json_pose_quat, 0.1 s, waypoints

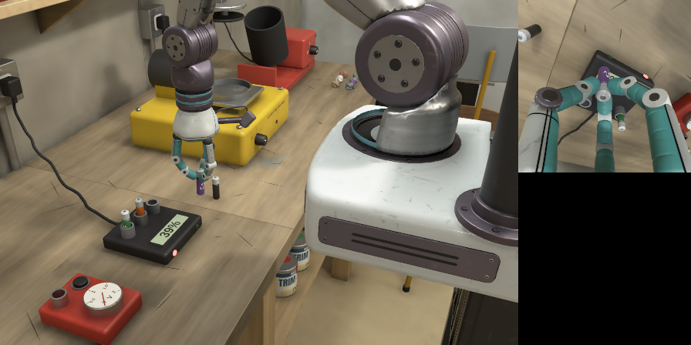R 394 -73 120, -1 0 -100, 0 100 0, 8, tips 0 -12 122, 8 5 121, -9 5 121. Camera 2 610 566, 33 -80 -49, -92 -38 0
{"arm": {"position": [0.394, -0.073, 0.120], "rotation": [0.003, 0.000, -1.000, 0.000], "gripper": 0.008, "thumb": [0.000, -0.012, 0.122], "index": [0.008, 0.005, 0.121], "middle": [-0.009, 0.005, 0.121]}}

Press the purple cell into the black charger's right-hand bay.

{"arm": {"position": [0.466, -0.065, 0.120], "rotation": [0.000, 0.000, -1.000, 0.001], "gripper": 0.000, "thumb": [0.000, 0.001, 0.114], "index": [-0.007, -0.005, 0.111], "middle": [0.005, -0.005, 0.112]}}
